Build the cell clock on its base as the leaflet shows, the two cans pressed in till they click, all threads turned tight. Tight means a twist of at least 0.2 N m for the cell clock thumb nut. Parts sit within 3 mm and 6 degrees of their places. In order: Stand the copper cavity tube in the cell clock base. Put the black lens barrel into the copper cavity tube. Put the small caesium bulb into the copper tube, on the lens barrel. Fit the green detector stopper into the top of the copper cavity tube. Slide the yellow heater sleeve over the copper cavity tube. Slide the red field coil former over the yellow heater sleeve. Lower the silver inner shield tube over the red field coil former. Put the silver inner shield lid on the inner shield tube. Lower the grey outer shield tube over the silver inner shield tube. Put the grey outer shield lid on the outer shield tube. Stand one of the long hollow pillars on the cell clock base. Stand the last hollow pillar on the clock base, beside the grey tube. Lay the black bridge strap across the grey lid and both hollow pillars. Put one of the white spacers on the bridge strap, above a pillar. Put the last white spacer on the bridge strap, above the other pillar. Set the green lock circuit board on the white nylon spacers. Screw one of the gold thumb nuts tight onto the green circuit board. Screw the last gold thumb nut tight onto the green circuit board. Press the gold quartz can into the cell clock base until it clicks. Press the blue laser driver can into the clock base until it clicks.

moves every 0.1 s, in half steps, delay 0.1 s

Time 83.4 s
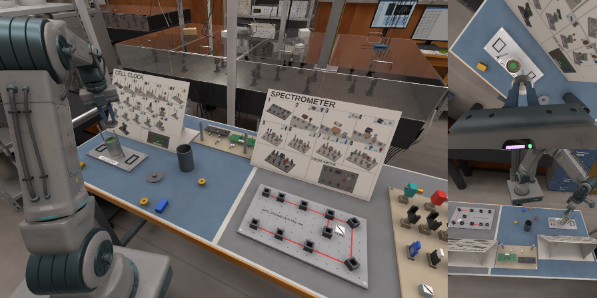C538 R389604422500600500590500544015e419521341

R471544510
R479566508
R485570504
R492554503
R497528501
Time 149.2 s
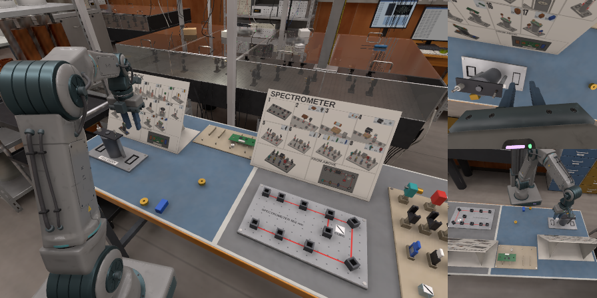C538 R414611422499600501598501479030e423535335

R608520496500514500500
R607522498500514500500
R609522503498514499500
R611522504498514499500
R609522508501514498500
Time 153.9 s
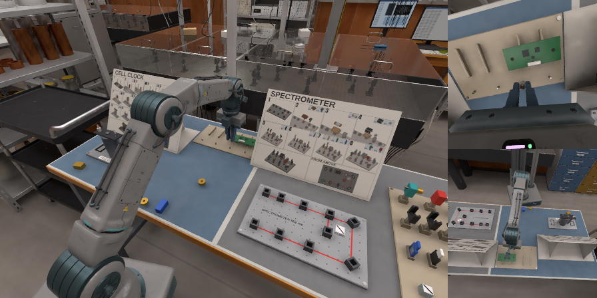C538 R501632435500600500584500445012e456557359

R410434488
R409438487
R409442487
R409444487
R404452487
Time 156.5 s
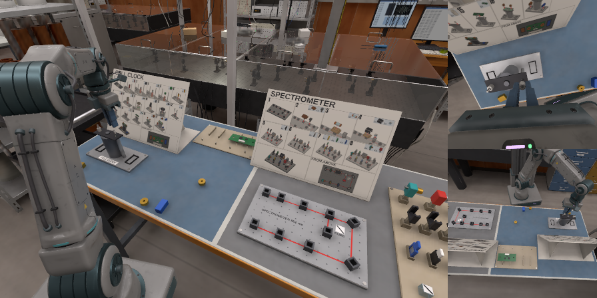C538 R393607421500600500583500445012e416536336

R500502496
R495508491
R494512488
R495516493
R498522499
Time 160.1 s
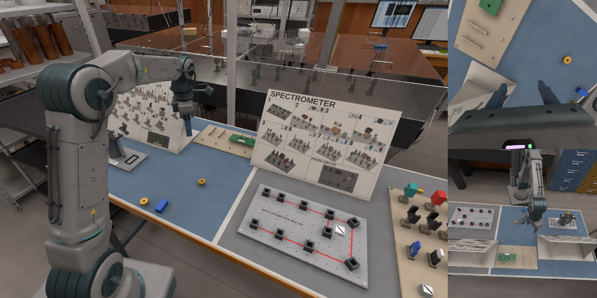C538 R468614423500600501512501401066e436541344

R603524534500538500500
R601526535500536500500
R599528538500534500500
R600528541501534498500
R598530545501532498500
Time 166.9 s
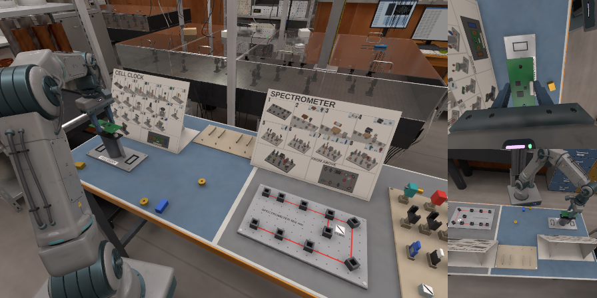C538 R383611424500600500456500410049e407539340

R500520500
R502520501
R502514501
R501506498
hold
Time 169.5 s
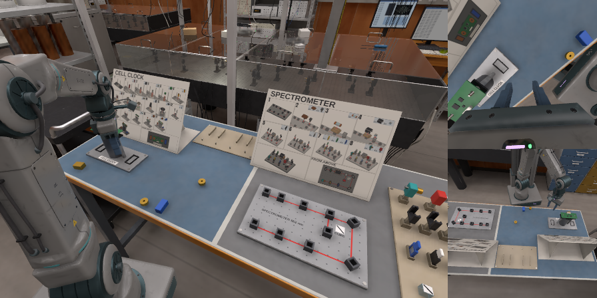C538 R406616393500600500546501411042e421529311

R550542433500436500500
R551544431500434500500
R553546430500434500500
R554548428498436499500
R554550428501440498500
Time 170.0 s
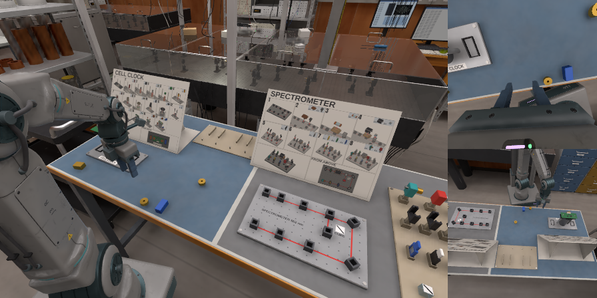C538 R420629374499600500590501456042e425528295

R547550434501448498500
R535540450500464500500
R523528471498478499500
R510514489
R504504497
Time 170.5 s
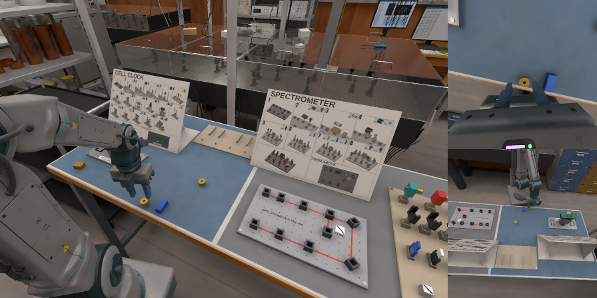C538 R429638362500600500599500488042e427528290

R500500500
hold
R500504500
R501516503
R501528503
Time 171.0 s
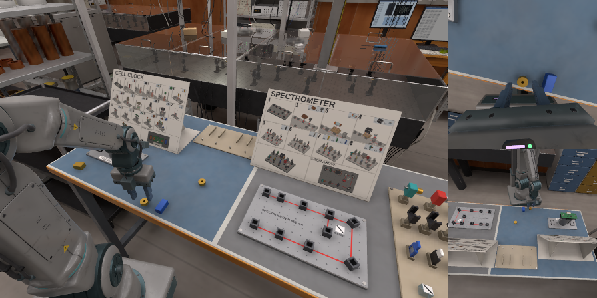C538 R430639362500600500599500489042e427528290

R501534503
R500528500
R500516500
hold
hold
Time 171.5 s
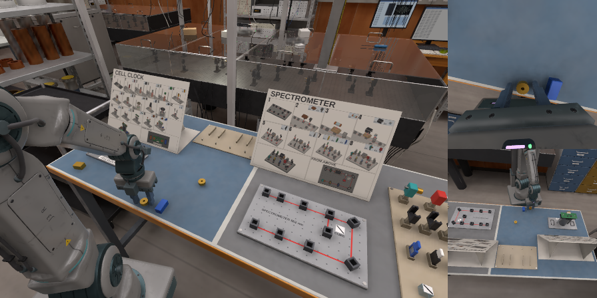C538 R430646362500600500599500489042e426528296

R500500500500500500475
hold
hold
hold
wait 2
R499482502
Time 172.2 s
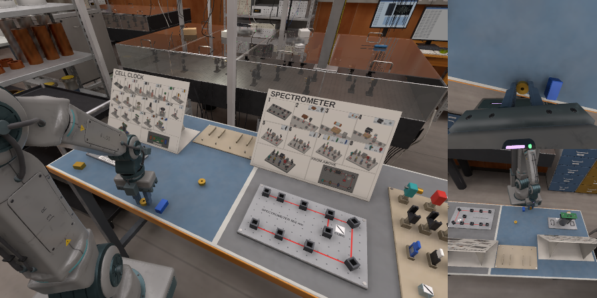C538 R430646362500600500599500489024e426528296

R496464505500496500500
R485448517500482500500
R470444535500466500500
R456444550500450500500
R449448556500438500500
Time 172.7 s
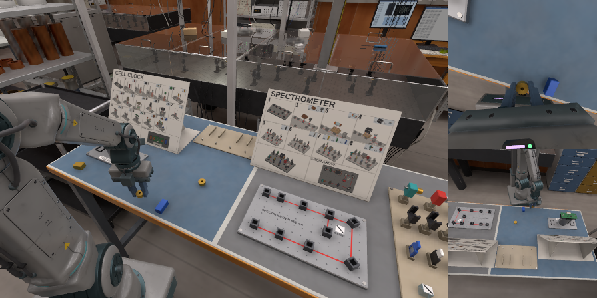C538 R426635367500600500600500505024e426528293

R447456555499434502500
R450460554499434502500
R454464551500436500500
R454466551502434501500
R454468549502434501500
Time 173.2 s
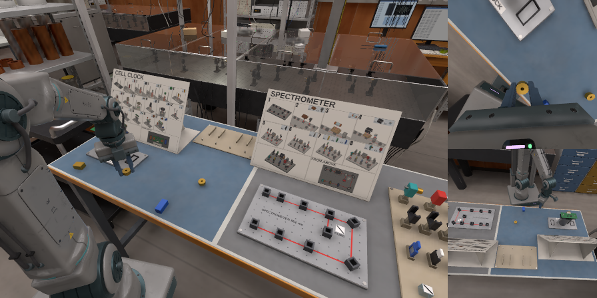C538 R414625379500600499584500554024e424528300

R457470548500434500500
R457470548500436500500
R455470547500436500500
R456470546500434500500
R458472546502434501500
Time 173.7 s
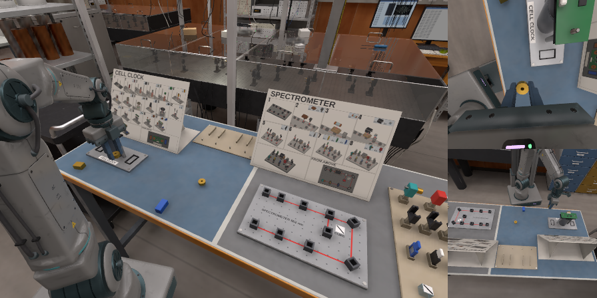C538 R402617391500600500541500591024e420528310

R458474546502434501500
R458474546500436500500
R457474548500434500500
R456474550500434500500
R454476549500434500500
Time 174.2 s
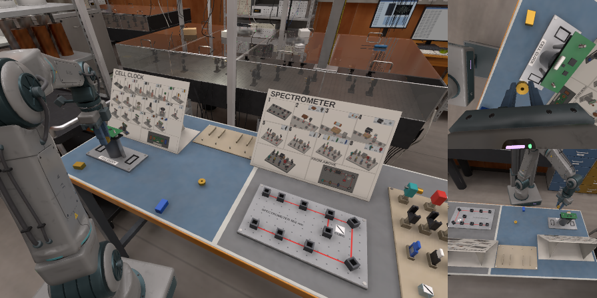C538 R391611403500600500483500599024e416531321

R454478549500436500500
R451480552502436501500
R452484555502436501500e472526553
R449490556500436500500
R450496554500440500500
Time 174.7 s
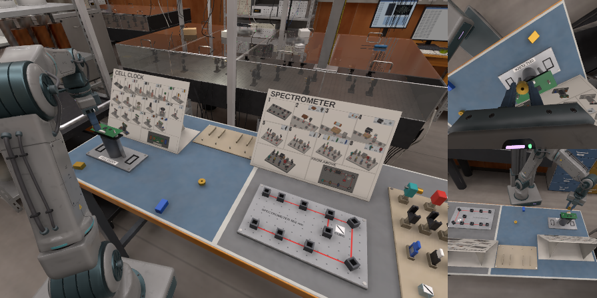C538 R379605416500600500432500573024e410536334

R459504545500452500500
R474510532502468501500
R486510515502484501500
hold
hold
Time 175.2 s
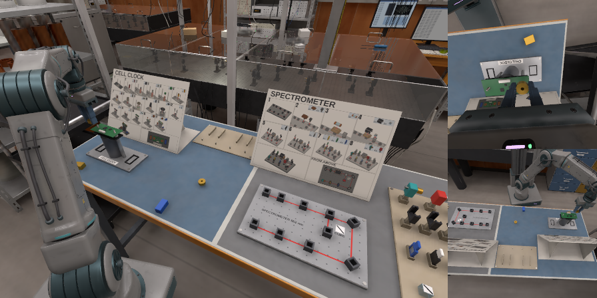C538 R370606426500600500410500544024e406542345

hold
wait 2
R506504510
R510508520499500502500
R508516520
R505520509
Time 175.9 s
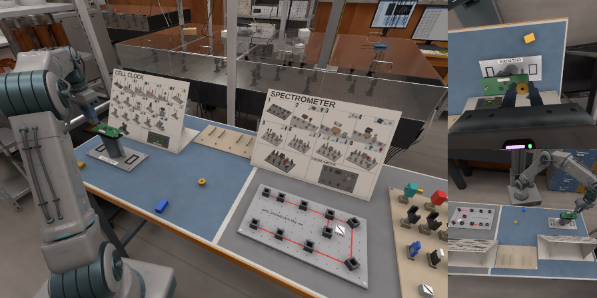C538 R371607428500600500410500544024e406543346

R502522501
R502520501
R500512500
hold
R500502500
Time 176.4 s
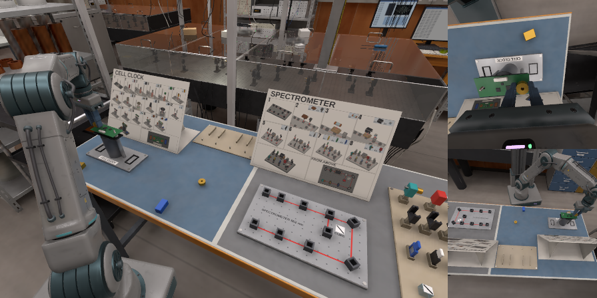C538 R372612429500600500410500544024e406544348

hold
R500502500500502500500
R498502499500512500500
R498502499500528500500
R500502500500560500500
R500502500500590500500
R500502500500606500500
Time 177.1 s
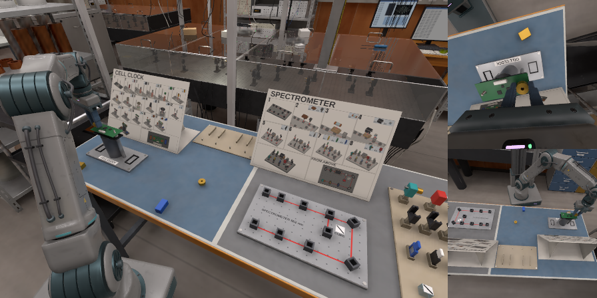C538 R372612429500600500427500568024e404544347

R500502500500612500500
R500502500500612500500
R500502500499612502500e477502493
R501502498499612502500
R501502498498612499500
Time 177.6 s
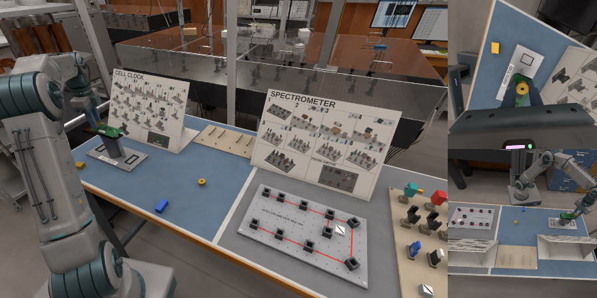C538 R372612429500600500504500600024e401544346

R501502498498612499500
R501502498498612499500
R501502498497612501500
R499502497497612501500
R499502497497612501500
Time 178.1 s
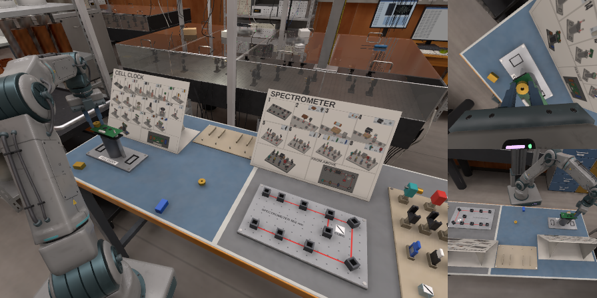C538 R372612430500600500585500553024e396545345

R499502497500610500500e475504492
R497502496500610500500
R497502496499610502500
R497502496497610501500
R497502496497610501500
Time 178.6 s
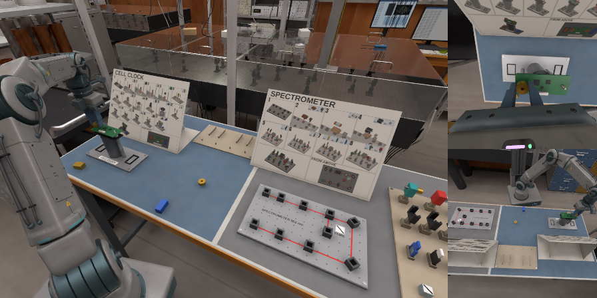C538 R372612430500600500591500459024e391546343

R497502496499612502500e472508493
R495502496497612501500
R495502497498610499500
R495502497497610501500
R495502497499610502500
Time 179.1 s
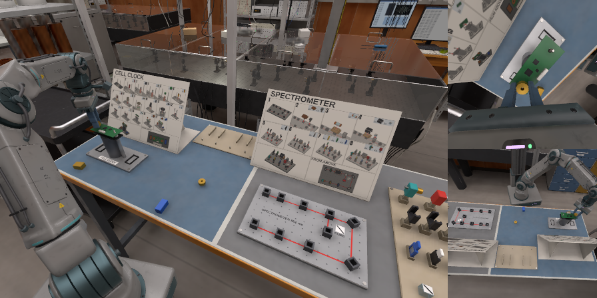C538 R372612429500600500518500402024e385548342

R495502497500610500500
R495502497498610499500
R496502500497604501500
R496502500499568502500e479512499
R496502500500528500500
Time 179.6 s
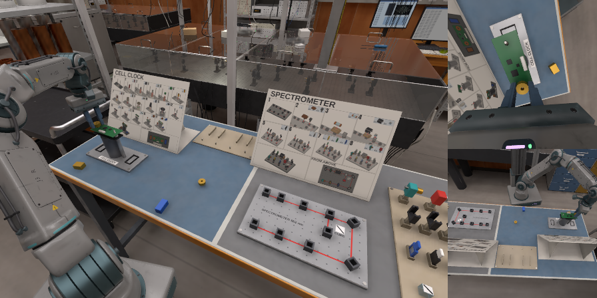C538 R372612429500600500430500429024e380551341

hold
hold
R500500500500500500500
hold
hold
hold
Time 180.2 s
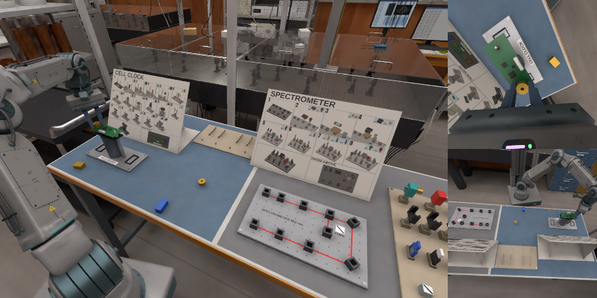C538 R372612429500600500422500438024e378552341

R497502501500488500513
R496502500499470502500
R498502499499436502500
R501500498502404501500
R501498498502386501500
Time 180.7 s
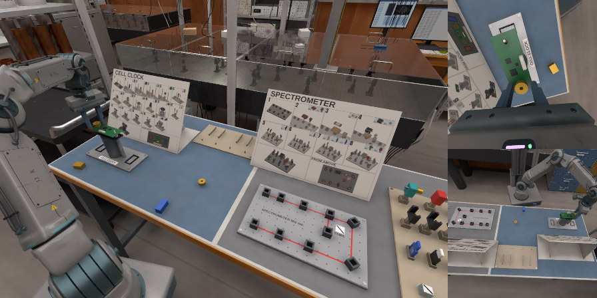C538 R372613429500600500453499412037e381550342

R500498500502382501500
R501500503500382500500
R502500501500384500500
R500500500502384501500e519492502
R501500498502382501500
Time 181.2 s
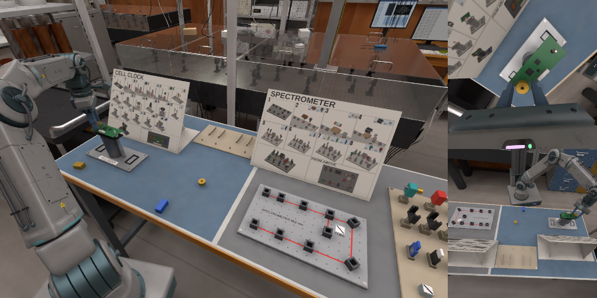C538 R372612429500600500552500414037e388547343

R498500499500382500500
R502498501500382500500
R502500501500382500500
R501500498502382501500
R498500499502382501500
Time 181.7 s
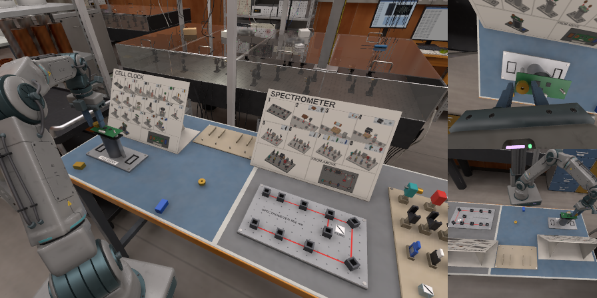C538 R372613429500600500600500501037e394545344

R500498500500382500500
R500500500500384500500e513500506
R500500500500384500500
R501500498500382500500
R502500501500382500500
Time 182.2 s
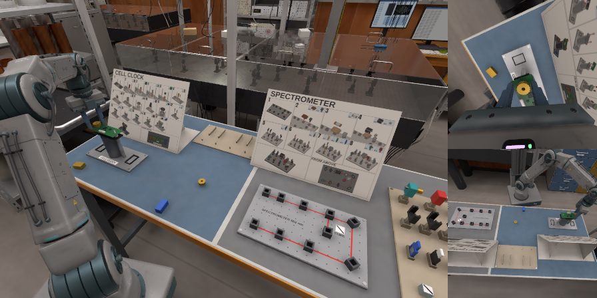C538 R371612429500600500550501587037e398545345

R502500501500382500500
R500500500502382501500
R500498500502382501500
R500500500500384500500
R500500500500384500500
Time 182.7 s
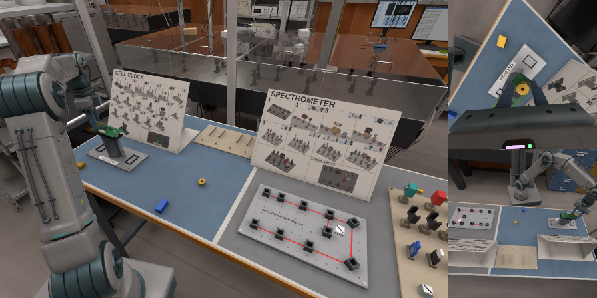C538 R372612429500600500460500592037e403544347

R500500500500382500500e513498504
R501498498502382501500
R500500500500390500500
R500500500500428500500
hold
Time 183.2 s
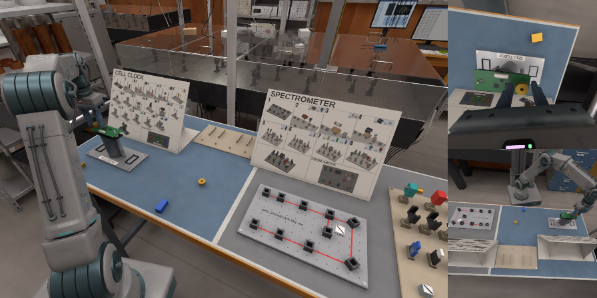C538 R372612429500600500401500517037e407544348

hold
R500500500500500500500
hold
hold
R503496499500512500479
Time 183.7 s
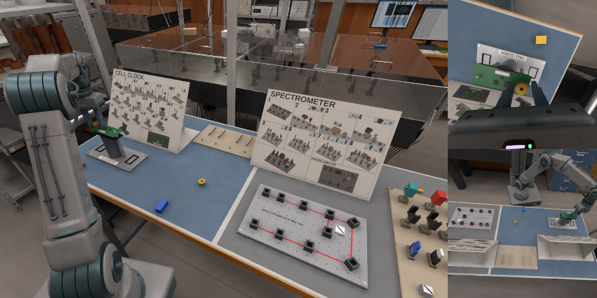C538 R371612429500600500401500511037e407544349

R504494500500530500500
R502496501500564500500
R502496501500596500500
R502496501500614500500
R502496501500618500500
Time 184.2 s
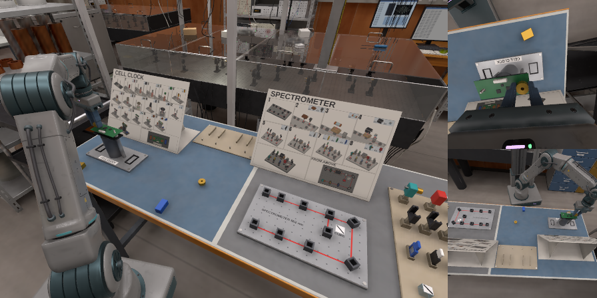C538 R372612429500600499425500567024e405544348

R502496501500618500500e476500491
R502496501500618500500
R502496501500618500500
R503496499500618500500
R503496499498618499500
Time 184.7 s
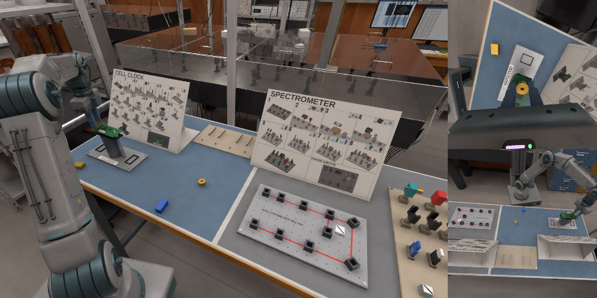C538 R372612429499600500509500600024e401544346

R503496499498618499500
R501496498498618499500
R501496498500618500500
R501496498498618499500e475506492
R501496498498618499500
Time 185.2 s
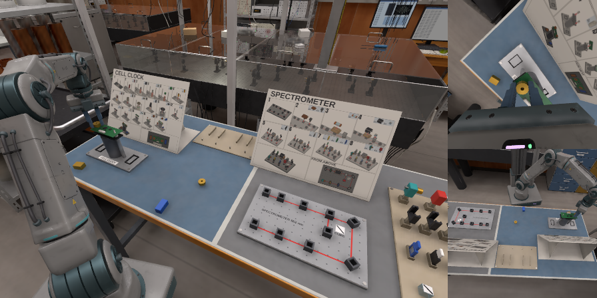C538 R372612430500600500590500543024e397545345

R501496498498618499500
R501496498500616500500
R501496498500616500500
R501496498500618500500
R501496498498618499500e473510496
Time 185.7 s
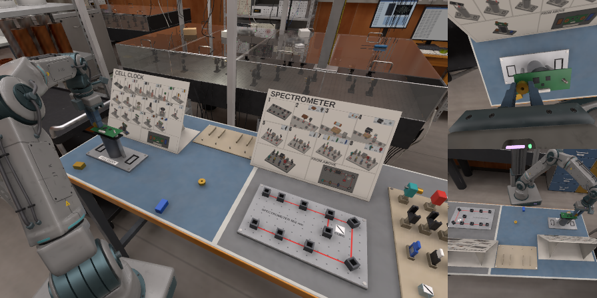C538 R372612430500600500577500436024e390546343

R501496498498618499500
R501496498498618499500
R500496500500618500500
R500496500500618500500
R500498500500618500500e470514497
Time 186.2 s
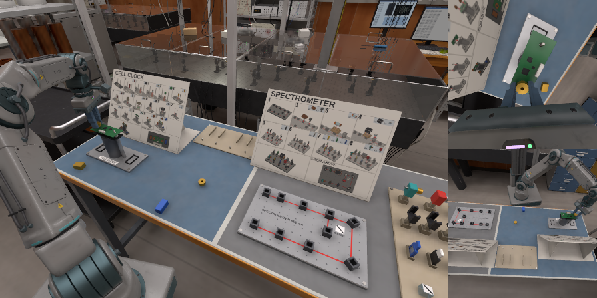C538 R372612429500600500494500400024e385548342

R500498500498618499500
R500498500498610499500
R500496500500572500500
hold
hold
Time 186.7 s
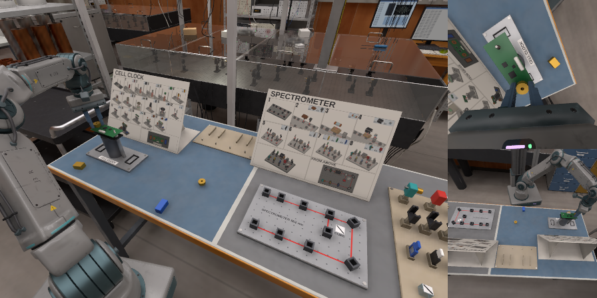C538 R372612429500600500422500438024e379551341

hold
R500496500500488500513
R500496500500470500500
R500498500502436501500
R500502500502404501500
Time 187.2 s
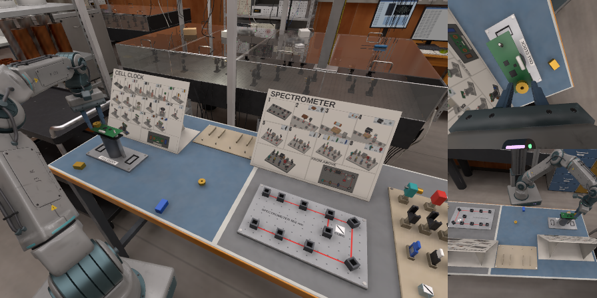C538 R372612429500600500437500422037e380550341

R500502500500386500500e521490503
R500498500500384500500
R500500500500382500500
R503500499500382500500
R502500501500382500500
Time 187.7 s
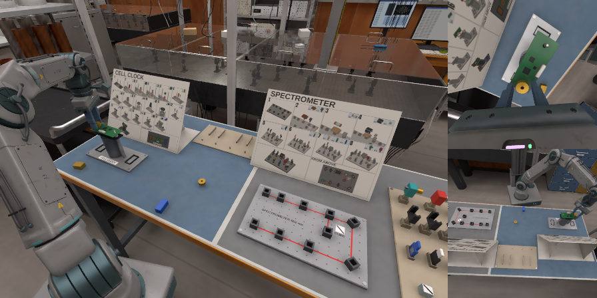C538 R372612429500600500523500403037e385548342

R500500500500382500500
R500498500502382501500
R501498498502384501500e519494502
R501500498500384500500
R500500500500382500500
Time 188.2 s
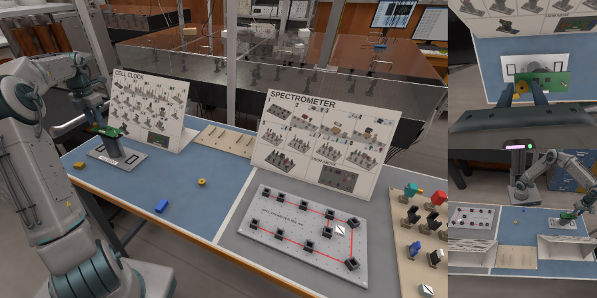C538 R372612429500600500598500480037e392546343

R500498500500382500500
R500498500500382500500
R500502500500382500500
R500502500500382500500
R503500499500384500500e513496504
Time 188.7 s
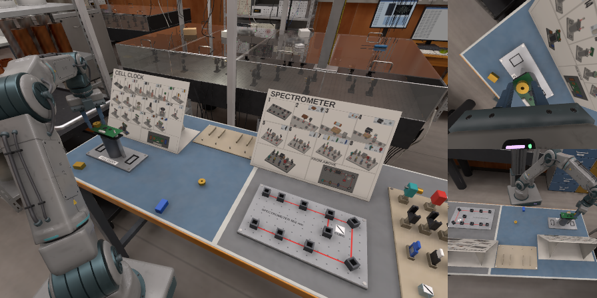C538 R372612429500600500574500567037e397545345

R500498500500384500500
R500500500500382500500
R502500501502382501500
R500500500502382501500
R500498500500382500500
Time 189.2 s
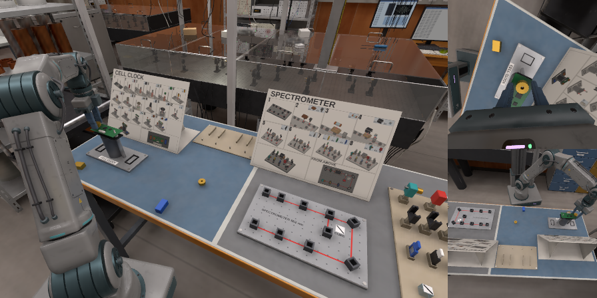C538 R372612429500600500480500598037e402544346

R500500500500382500500
R500500500500382500500
R501500498500382500500
R500500500500390500500e512502503
R500500500500430500500
